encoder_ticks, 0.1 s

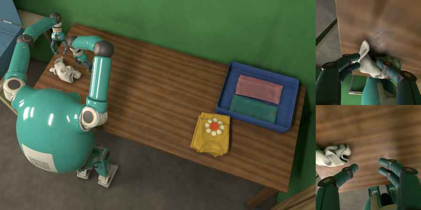R joints 143 30 -113 99 -50 58 -4, 401 45 206, 0 0 -100, -18 -98 0, 45, tips 0 -32 145, 12 31 147, -12 31 147. L joints 96 48 -103 39 -52 100 -68, 519 320 82, -51 -13 -85, 26 -97 -1, 36, tips 0 27 145, 12 -26 147, -12 -26 147. Torso joints 453. Base. Camera -439 -794 1775, 42 18 -89, 34 -94 -3
3671,2391,757,3173,1476,2704,2003,45,0,-32,145,12,31,147,-12,31,147,3146,2589,873,2493,1452,3189,1270,36,0,27,145,12,-26,147,-12,-26,147,453,0,0,2048

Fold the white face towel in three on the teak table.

3671,2391,757,3173,1476,2704,2003,46,0,-32,145,12,31,146,-12,31,147,3134,2595,874,2516,1450,3168,1278,36,0,28,145,12,-26,147,-12,-26,147,453,0,0,2048
